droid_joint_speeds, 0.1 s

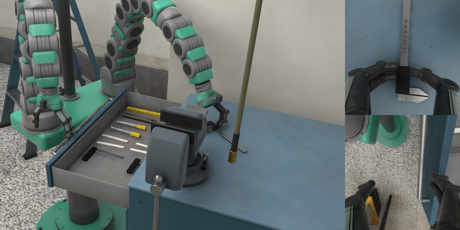R joints 24 -5 -3 34 7 19 -52, 301 -324 99, 0 0 -100, 92 38 0, 118, tips 0 -68 145, 12 67 146, -12 67 147. L joints -10 9 -5 21 1 14 89, 725 80 123, 47 1 -88, -25 -96 -14, 21, tips 0 21 129, 12 -16 131, -12 -17 130. Camera 1395 -989 917, -54 66 -52, 75 66 6

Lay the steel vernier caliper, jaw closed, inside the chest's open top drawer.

[0.00, 0.00, 0.00, 0.00, 0.00, 0.00, 0.00, 0.07, 0.000, 0.000, 0.000, 0.000, 0.000, 0.000, 0.000, 0.000, 0.000, -0.04, -0.12, -0.05, 0.15, 0.07, -0.07, 0.08, 0.95, 0.000, 0.000, 0.000, 0.000, 0.000, 0.000, 0.000, 0.000, 0.000]
